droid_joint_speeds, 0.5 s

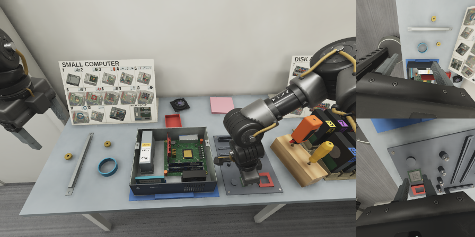R joints 95 20 -131 122 -70 -14 -82, 394 -266 38, 1 -28 -96, 100 4 0, 35. L joints 134 44 -122 125 -73 26 -117, 430 311 306, 0 0 -100, 97 -23 0, 87. Torso joints 781. Base. Head -3 47. Camera 130 -4 650, 68 -4 -73, -5 -100 0

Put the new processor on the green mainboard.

[-0.05, -0.02, -0.03, -0.05, -0.01, -0.03, -0.01, 0.68, 0.00, 0.00, 0.00, 0.00, 0.00, 0.00, 0.00, 0.21, 0.000, 0.000, 0.000, 0.000, 0.00, 0.00]
